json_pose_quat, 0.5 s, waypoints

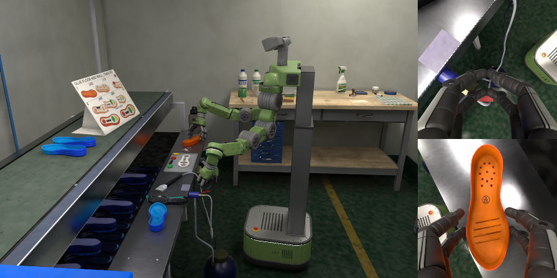R 613 -86 26, 15 40 -90, 94 -33 1, 66, tips 18 -45 147, 18 37 147, -18 44 147, -18 -45 147. L 373 604 5, 27 -27 -92, -72 -70 -1, 0, tips 18 6 146, 18 -7 146, -18 -7 146, -18 6 145. Base. Camera -49 2258 869, 22 -92 -33, -97 -23 -1
{"right": {"position": [0.613, -0.086, 0.026], "rotation": [0.124, -0.794, -0.566, -0.183], "gripper": 0.066, "thumb": [0.018, -0.045, 0.147], "index": [0.018, 0.037, 0.147], "middle": [-0.018, 0.044, 0.147], "ring": [-0.018, -0.045, 0.147]}, "left": {"position": [0.373, 0.604, 0.005], "rotation": [0.071, 0.903, -0.384, 0.180], "gripper": 0.000, "thumb": [0.018, 0.006, 0.146], "index": [0.018, -0.007, 0.146], "middle": [-0.018, -0.007, 0.146], "ring": [-0.018, 0.006, 0.145]}, "base": [0.000, 0.000, 0.000]}

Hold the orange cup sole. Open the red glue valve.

{"right": {"position": [0.609, -0.091, 0.029], "rotation": [0.239, -0.746, -0.508, -0.358], "gripper": 0.065, "index": [0.018, 0.036, 0.146], "middle": [-0.018, 0.038, 0.146], "ring": [-0.018, -0.038, 0.146]}, "left": {"position": [0.351, 0.617, 0.003], "rotation": [0.112, 0.800, -0.569, 0.155], "thumb": [0.018, 0.003, 0.145], "index": [0.018, -0.003, 0.144], "middle": [-0.018, -0.003, 0.144], "ring": [-0.018, 0.003, 0.144]}}
